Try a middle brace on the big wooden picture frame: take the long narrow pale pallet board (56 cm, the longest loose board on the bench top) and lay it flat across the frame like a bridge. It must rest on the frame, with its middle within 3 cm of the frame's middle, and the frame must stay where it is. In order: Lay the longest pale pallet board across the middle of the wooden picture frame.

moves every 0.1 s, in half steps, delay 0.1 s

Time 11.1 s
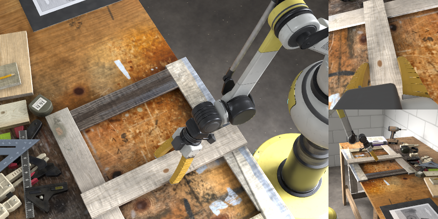C559 R505901433454586476453500588083e584764470

hold
hold
hold
hold
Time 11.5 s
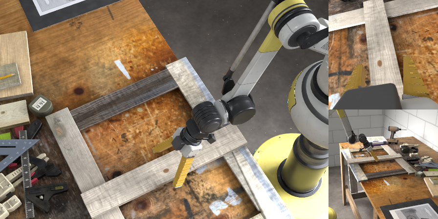C559 R505901433454586476453500588111e584764470

hold
R500498500
R500484500
R503464501
R507436505
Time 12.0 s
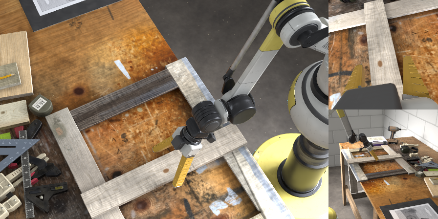C559 R505899433455586476453500588111e585763470

R513412507
R519402510
R523404513
R520426512
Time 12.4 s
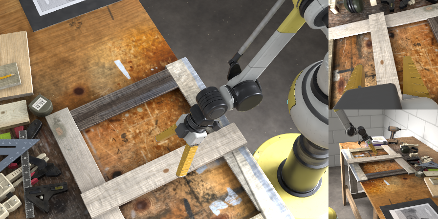C559 R509881435455586476453500588111e597751475

R513454507
R505478502
hold
hold
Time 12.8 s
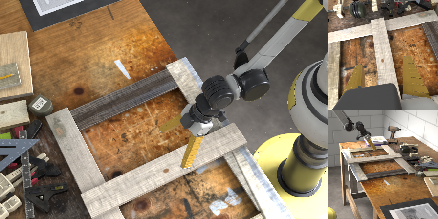C559 R511872436455586476453500588111e608744480

hold
hold
hold
hold
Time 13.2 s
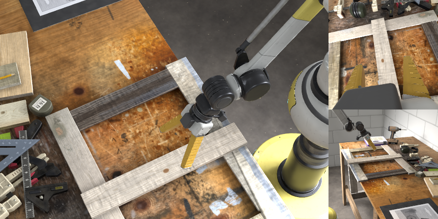C559 R511872436454586476453500588111e608744480

hold
hold
hold
hold
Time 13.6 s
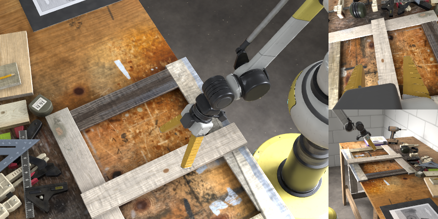C559 R511872436454586476453500588111e608744480

done
